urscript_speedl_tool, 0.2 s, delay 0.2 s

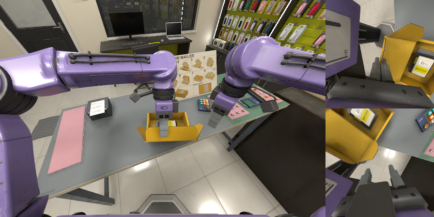R 194 307 247, 0 100 0, 67 0 74, 52. L 4 332 207, 1 90 -44, -3 44 90, 6. Base. Head 0 46. Camera 531, 0 72 70, 100 0 0

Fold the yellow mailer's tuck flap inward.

speedl(in_tool([0.000, 0.000, 0.000, 0.00, 0.00, 0.00]), a=5) # right
rq_move(115) # right
speedl(in_tool([0.002, 0.048, 0.034, 1.11, -0.04, -0.01]), a=5) # left
rq_move(252) # left
set_base([0.000, 0.000, 0.00])
set_head([0.00, 0.00])
